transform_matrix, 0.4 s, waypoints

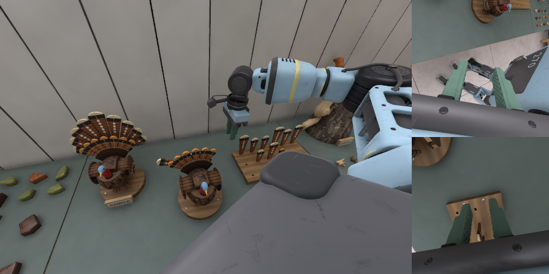R 437 -424 190, 2 4 -100, 91 -42 0, 26. L 329 257 410, 0 -71 -71, -72 -49 49, 37. Base. Head -40 42. Camera 145 -54 583, 57 -48 -66, -64 -77 0
right matrix: 0.417 0.909 0.018 0.437 0.908 -0.418 0.043 -0.424 0.047 -0.001 -0.999 0.190; gripper: 0.026
left matrix: 0.691 -0.723 0.003 0.329 -0.511 -0.492 -0.705 0.257 0.511 0.485 -0.709 0.410; gripper: 0.037
base: 0.000 0.000 0.000
head: -0.697 0.725

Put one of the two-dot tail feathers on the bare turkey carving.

right matrix: 0.388 0.909 0.156 0.401 0.841 -0.418 0.343 -0.555 0.376 -0.002 -0.926 0.141
left matrix: 0.691 -0.723 0.003 0.329 -0.512 -0.492 -0.704 0.257 0.511 0.485 -0.710 0.410
